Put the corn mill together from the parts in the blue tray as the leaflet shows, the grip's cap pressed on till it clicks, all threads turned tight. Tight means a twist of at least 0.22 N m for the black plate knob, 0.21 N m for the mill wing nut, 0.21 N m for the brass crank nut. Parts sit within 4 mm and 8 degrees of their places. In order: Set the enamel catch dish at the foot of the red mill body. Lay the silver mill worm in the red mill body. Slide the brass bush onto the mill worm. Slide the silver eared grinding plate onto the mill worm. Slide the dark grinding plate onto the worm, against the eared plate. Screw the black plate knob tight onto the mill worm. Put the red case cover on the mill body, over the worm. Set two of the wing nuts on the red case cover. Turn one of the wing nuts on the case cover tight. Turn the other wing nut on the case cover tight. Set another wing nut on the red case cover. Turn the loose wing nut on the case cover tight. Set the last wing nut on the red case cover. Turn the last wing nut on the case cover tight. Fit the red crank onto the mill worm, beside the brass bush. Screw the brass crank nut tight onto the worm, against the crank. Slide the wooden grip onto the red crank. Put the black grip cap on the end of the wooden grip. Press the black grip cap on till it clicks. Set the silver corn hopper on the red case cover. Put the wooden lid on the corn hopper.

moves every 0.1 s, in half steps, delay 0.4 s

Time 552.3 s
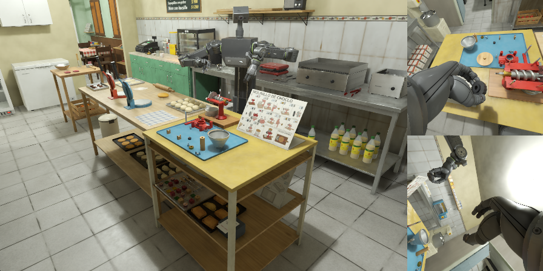C525 R504600749502546411552424462047t512510604i520569605m505570605r492534556l482533550e457601864 L571612711471587540530468590028t513482604i520441605m505441605r492464547l482465543e657579751

R518516499514486455500 L465506533537476519500
R518516499514486455500 L465506533537474519500
R518516499512486458500 L467508533537476519500
R518516497512484458500 L467508535537476519500e498508500
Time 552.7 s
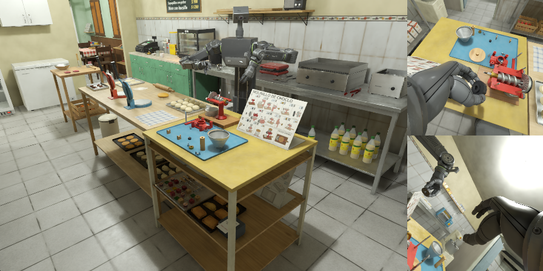C525 R507602748522550416535416459048t512509604i520569605m505570605r492534556l482533550e459607862 L565613717455573552522453585028t513482604i520441605m505441605r492464547l482465543e656581750

R518518497512484456500 L467508535537476519500e500512502
R518516497514486455500 L465506535537476519500e500512502
R518518497514486455500 L465506535537476521500
R518518497514486457500 L465508535537476521500
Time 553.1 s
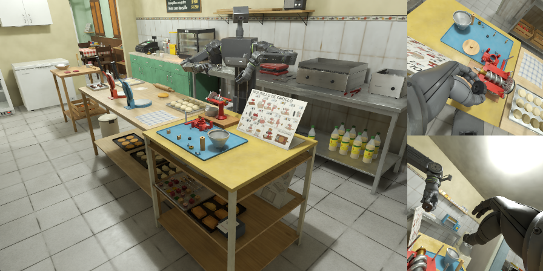C525 R511605748542548423516413454048t512509604i520569605m505570605r492534556l482533550e462611861 L558614722440555558516437576028t513482604i520441605m505441605r492464547l482465543e656584750

R518518497512486458500 L465508535537474519500
R520518497514486457500 L465508535535474519500
R520518499514486455500 L465506537535476519500
R520518499514486455500 L469506535533478517500
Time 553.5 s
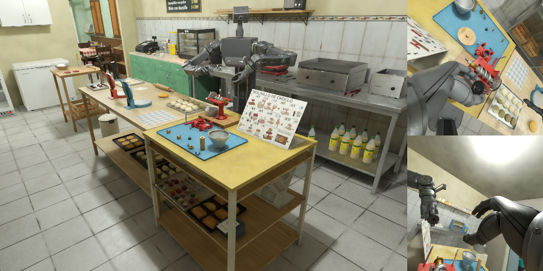C525 R514608747560541431498415448048t512509604i520569605m505570605r492534556l482533550e465615859 L552615728427535558514424564028t513482604i520441605m505441605r492464547l482465543e656586751

R520520497512486456500 L473506531529482515500
R520520497512486456500 L479504525522486511500
R520520497512486458500 L487502518514490507500
R520518499513486462500 L492500510508494506500
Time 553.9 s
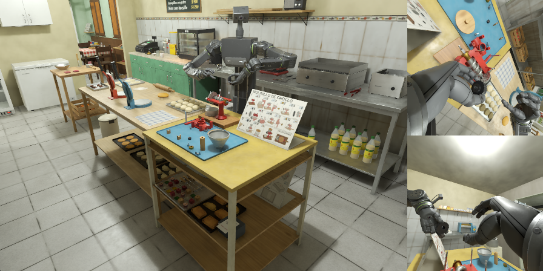C525 R518611747576528441481423439048t512509604i520569605m505570605r492534556l482533550e469620857 L545616734415513551515413547028t513482604i520441605m505441605r492464547l482465543e656590752

R518514499511488466500
R512512500509492474500
R508508502505494482500 L500498504500500500500
R504504502504496490500
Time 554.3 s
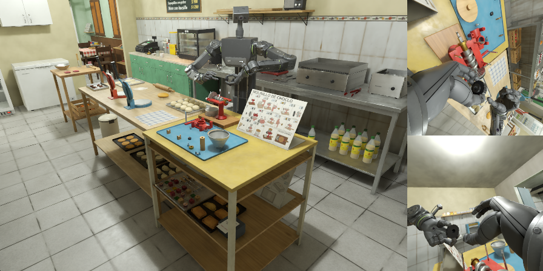C525 R522614746585511449468435431048t512509604i520569605m505570605r492534556l482533550e473624855 L541616737411501545517409537028t513482604i520441605m505441605r492464547l482465543e656592752

hold
hold
hold
R508498498
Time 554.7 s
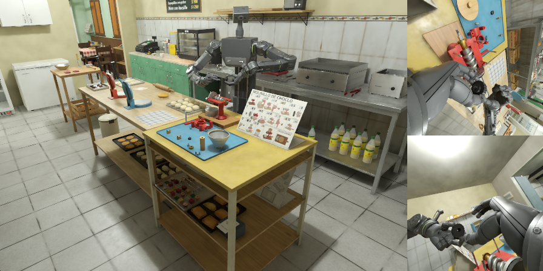C525 R524616746589501454462443427048t512509604i520569605m505570605r492534556l482533550e475626853 L541616737410500544518409536028t513482604i520441605m505441605r492464547l482465543e656592752

R518498493
R532498487
R543500480
R545500478502500502500
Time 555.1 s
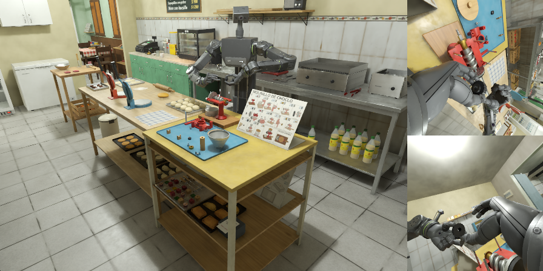C525 R524616746589500455462444426048t512509604i520569605m505570605r492534556l482533550e475626853 L541616737410500544518409536028t513482604i520441605m505441605r492464547l482465543e656592752

R541500481
R535498485
R532498487500500500500
R528498491
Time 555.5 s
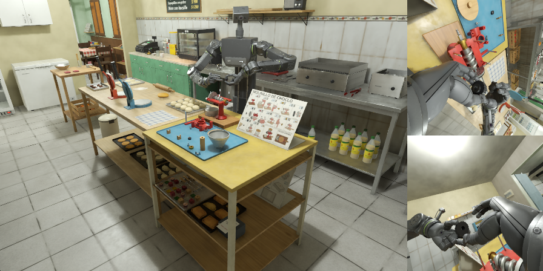C525 R531616742589500455463444426048t512509604i520569605m505570605r492534556l482533550e478628849 L541616737410500544518409536028t513482604i520441605m505441605r492464547l482465543e656592752

R524498491
R516498495
hold
hold
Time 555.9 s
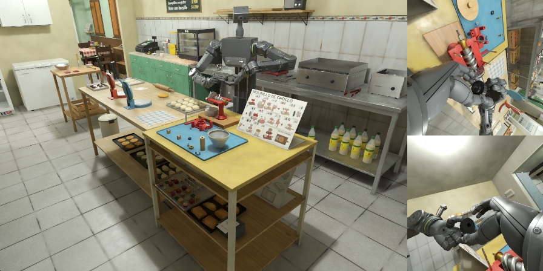C525 R536616740589501455463444426048t512509604i520569605m505570605r492534556l482533550e481629846 L541616737410500544518409536028t513482604i520441605m505441605r492464547l482465543e656592752

Rt500503500i500497500m500497500
Rt500505500i500495500m500495500
Rt500505500i500495500m500495500
Rt500504500i500495500m500495500
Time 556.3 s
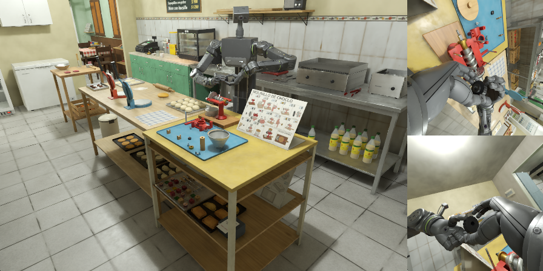C525 R538616738589501455463444426048t512509604i520569605m505570605r492534556l482533550e483630845 L541616737410500544518409536028t513482604i520441605m505441605r492464547l482465543e656592752

Rt500504500i500495500m500495500
Rt500504500i500495500m500495500
Rt500504500i500495500m500495500
Rt500504500i500495500m500495500
Rt500502500i500499500m500499500
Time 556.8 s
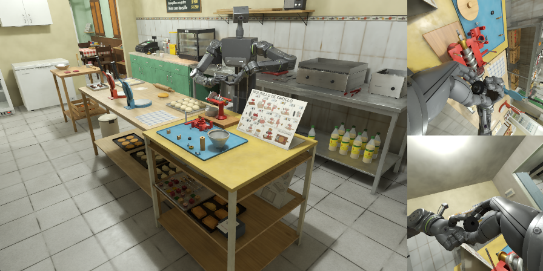C525 R538616738589501455463444426037t513514604i520564605m505564605r492534556l482533550e483630845 L541616737410500544518409536028t513482604i520441605m505441605r492464547l482465543e656592752

Rt501507499i499497499m500498499r500500498l500500499
Rt501513498i499495499m500495498l500500498 Lt503486497i498508498
Rt501514497i499494498r500500497
Rt501514497i499492498m500493498l501500498
Ri499491498m500492498r500500498l501500498
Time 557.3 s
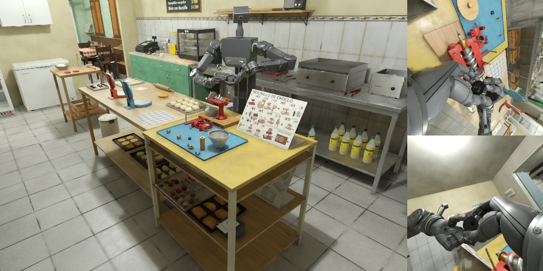C525 R538616738589501455463445426030t512517605i520559606m505559606r492534556l482533550e483630845 L541616737410500544518409536028t513482604i520441605m505441605r492464547l482465543e656592752

Rr500500498
Rm500493498r500500498l500500498
hold
Rr500500498l500500498 Lt501486497
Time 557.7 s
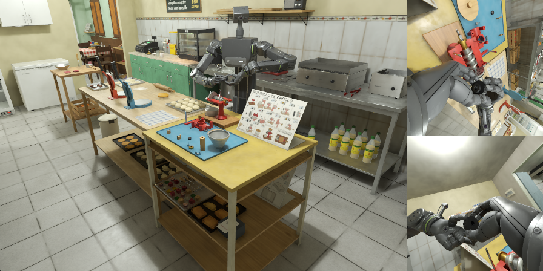C525 R538616738589501455463445426028t513518604i520559605m505559605r492534553l483533547e483630845 L541616737410500544518409536029t514482604i519441605m505441605r492464547l482465543e656592752

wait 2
Rt500514497r500501498l500501499 Lt501493499i500504499m500503499
Lt501500500i500500501m500501500
Lt500501500i500499500m500499500
Lt500501500i500498500m500498500
Lt500502500i500498500m500498500
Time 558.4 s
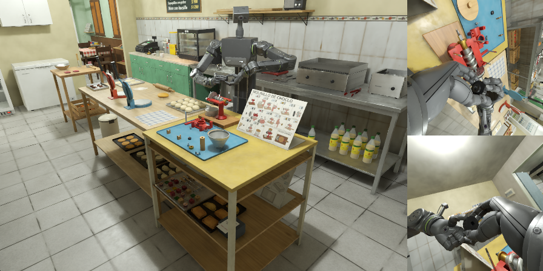C525 R538616738589501455463445426028t513518605i520559605m505559605r492533549l482533544e483630845 L541616737410500544518409536029t513482604i519441605m505441605r492464547l482465543e656592752

Rr499501499l500501499 Lt500502500i500497500m500497500
Lt500507500i500493500m500493500r500500501l500500502
Lt500506500i500493500m500493500r500502505l500501503
Ll500502505
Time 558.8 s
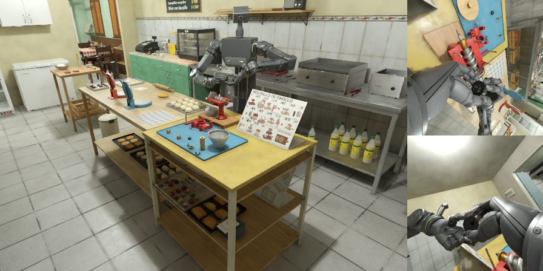C525 R538616738589501455463445426028t512518605i520559605m505559605r492534548l482534544e483630845 L541616737410500544518409536033t513484605i520439605m505439605r492464547l482465543e656592752

Lr500501503
Lt499500500r500500502l500500502
Lr500500502l501500501
L504500500l501500501
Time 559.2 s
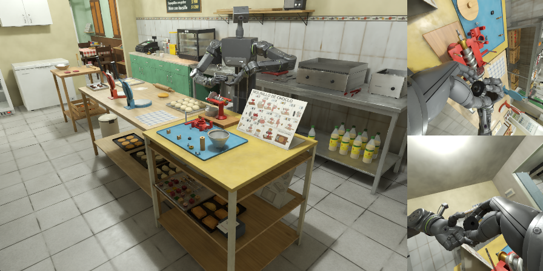C525 R538616738589501455463444426028t512518605i520559605m505559605r491535547l482535543e483630845 L541616737410500544518409536046t513490605i520432606m505431605r492466551l482466546e656592752

L512500498r500500502l500500501
L522498491l500500501
Rt502514497i499493499r500501499 L534498487l500500501
L547498480
L561498474
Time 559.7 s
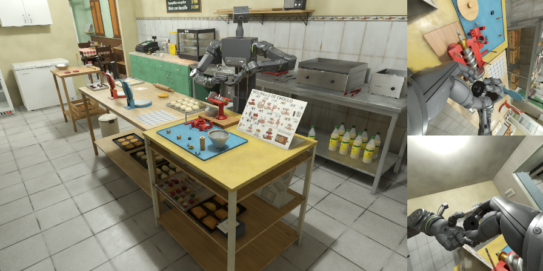C525 R538616738589501455463444426028t512518605i520559605m505559605r491535547l482535543e483630845 L541616737410500544518409536047t512490605i520431606m505431605r492466554l482467549e656592752

L559498474
L549498478
L532500487
hold
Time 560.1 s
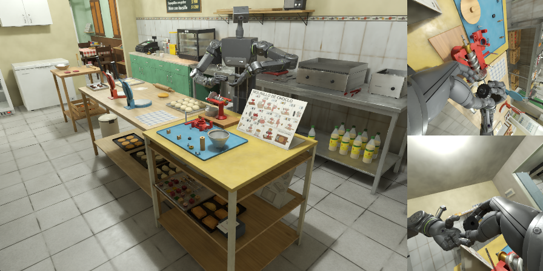C525 R538616738589501455463444426028t512518605i520559606m505559605r491536547l482535543e483630845 L547616734410500544518408536047t512490605i520431606m505431605r492466555l482467550e659591754

L504498500
hold
hold
R502492512 L498498504496502500500
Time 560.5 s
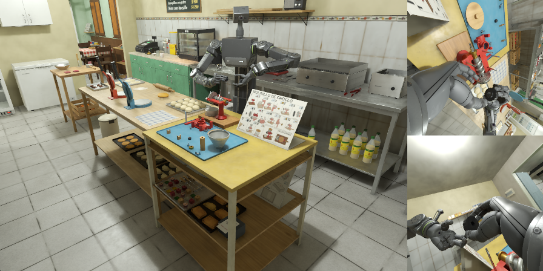C525 R538616738589501455463444426028t512518605i520559606m505559605r491536547l482535543e483630845 L555616730410500544518409536047t512490605i520431606m505431605r492466555l482467550e665589757

R505482520500502498500 L496498502492504498500
R511464538502502498500 L490496500486510497500
R516444555504504496500 L484494499480514495500
R523426573506504496500 L480492499472520495500
R525416587506506494500 L476490497466524493500
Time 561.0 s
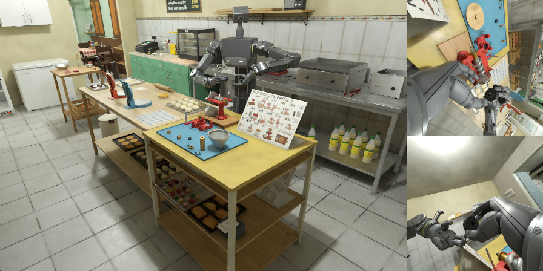C525 R538615739589501455463445426028t512518605i520559606m505559605r491536547l482535543e483631846 L555616730411500545518409537047t512490605i520431606m505431605r492466555l482467550e665589757

R520418599510510490500 L474490497464526493500
R506430606513514484500e541546583 L474490495462526493500
R484466599519520479500 L474490495462526493500e463496477
R461504583523524475500 L474490497462526491500e463492477
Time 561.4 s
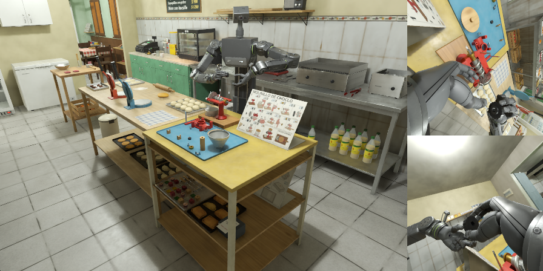C525 R541608746588501453460447425028t512518605i520559606m505559605r491536547l482535543e483633851 L554616729414507551519412544047t512490605i520431606m505431605r492466555l482467550e662590756

R440542564527526473500 L472492497462526491500
R430568547527526473500 L472494497462526491500
R423588529527526473500 L472498497462526493500
R420600515525524475500 L474500495462526493500
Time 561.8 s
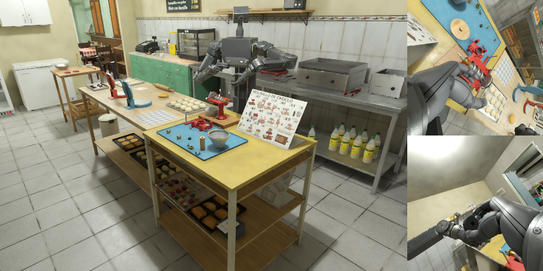C525 R541597764583498445449458425028t512518605i520559606m505559605r491536547l482535543e491642869 L549615728424524561525424560047t512490605i520431606m505431605r492466555l482467550e655590751

R422608497523520479500t503514497i499492498 L474502497462526493500
R427612481519518483500 L474506497462526493500
R433614464514514488500 L474510497462526491500
R436612454510510490500 L474514499462528491500
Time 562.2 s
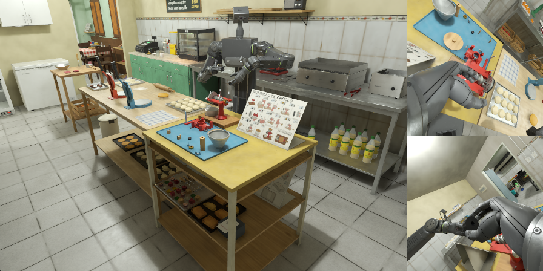C525 R529607771574496432433479429028t512518605i520559606m505559605r491536547l482535543e499644885 L545615727436541565532438571047t512490605i520431606m505431605r492466555l482467550e649589748

R440610448508508492500 L474516499462528491500
R444608446508508494500 L474520499462526493500
R450598448 L474522499462526493500
R456586456506506498500t500515496m500494498 L474526499462526493500
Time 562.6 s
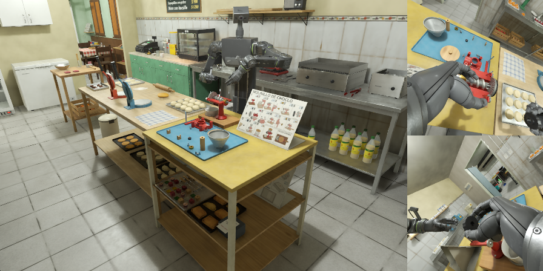C525 R517626766567496426426493434028t514518605i520559606m505558605r491536547l482535543e501644887 L541617726448558563541453578047t512490605i520431606m505431605r492466555l482467550e643589746

R467564467 L474528501462526493500
R477544479504502498500 L474530501462526493500
R488522488 L474532501462526493500
L476534501462528493500
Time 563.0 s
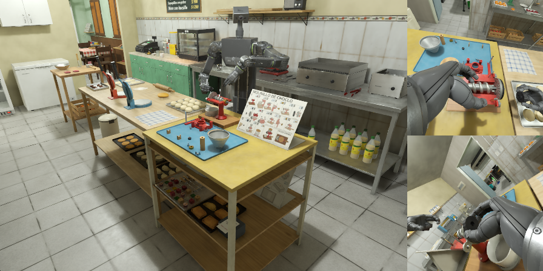C525 R509642758564496423423497436028t514518605i520559606m505558605r491536547l482535543e499645881 L538620725459571557550466579047t512490605i520431606m505431605r492466555l482467550e639589745

L476536501462528493500e470502495
L476536501462526493500
L478532503464524493500
L480526503468520493500
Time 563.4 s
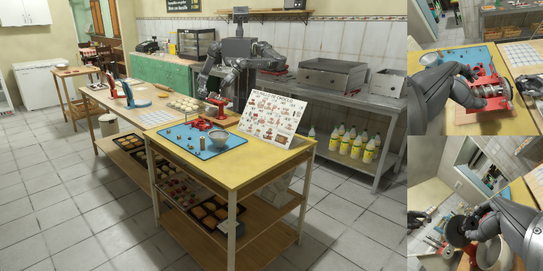C525 R504651753563497423423500437028t512518604i520559606m505558605r491536547l482535543e496644875 L533626725470584545562481576047t512490605i520431606m505431605r492466555l482467550e634590744

L486520502476516495500
L490512502484510497500
hold
L498502502496502500500
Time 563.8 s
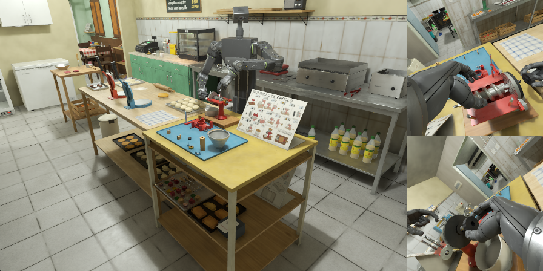C525 R504651753563497422422500437028t512518604i520559606m505558605r491536547l482535543e496644875 L529633724480594528574495568047t512490605i520431606m505431605r492466555l482467550e629591743

hold
hold
hold
L500508504
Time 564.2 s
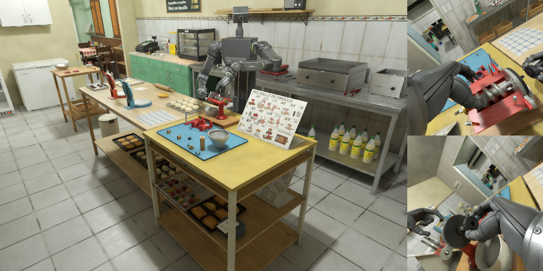C525 R504651753563497422422500437028t512518604i520559606m505558605r491536547l482535543e496644875 L528635724484597520577500563047t512490605i520431606m505431605r492466555l482467550e628591743

L500518506
L500530506
Rt502514497 L500538506
L498538506
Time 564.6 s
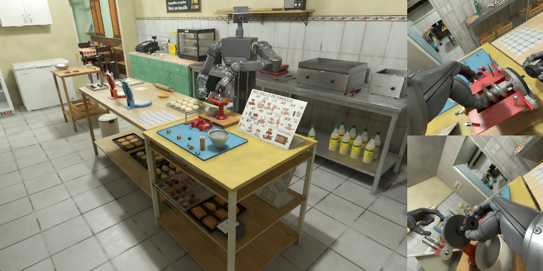C525 R504651753563497422422500437028t512518604i520559606m505558605r491536547l482535543e496644875 L527635723483597520577500563047t512490605i520431606m505431605r492466555l482467550e627592743

L498536506
L498532506
L498528506
L500526506
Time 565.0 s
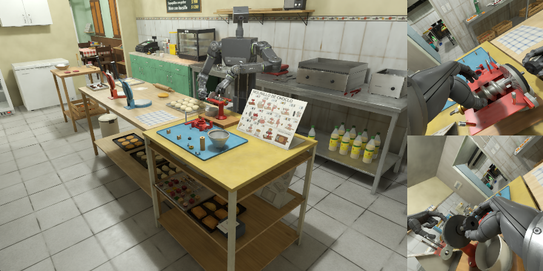C525 R504651753563497422422500437028t512518604i520559606m505558605r491536547l482535543e496644875 L527641724483597520578500563047t512490605i520431606m505431605r492466555l482467550e627594743

L500522506
L500514504500502500500
hold
Lt500497500i500503500m500502501
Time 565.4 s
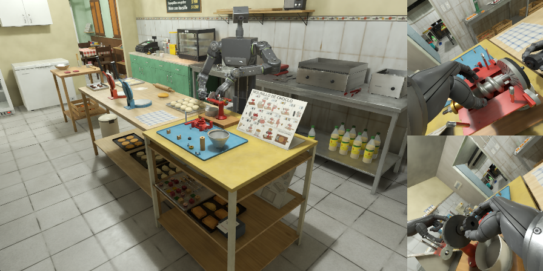C525 R504651753563497422422500437028t513518604i520559606m505558605r491536547l482535543e496644875 L527646725483597520577500563047t512490605i520431606m505431605r492466555l482467550e626596744

L500510504t500495500i500505500m500504501
Lt501500500
R500500502 Lt500501500i500505500m500504501
Li500506500
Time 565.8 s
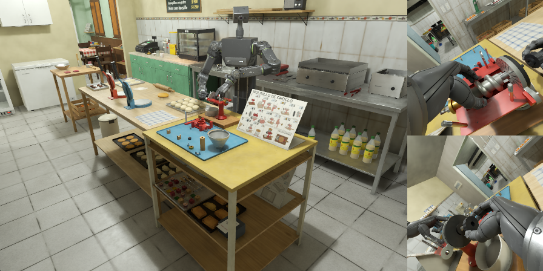C525 R504651753563497422422500437028t513518604i520559606m505558605r491536547l482535543e496644875 L527647725483597519578501563047t512490605i520431606m505431604r492466555l482467550e626598744

Li500506500m500504501
Li500501500
Lm500504501
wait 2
Lm499504501
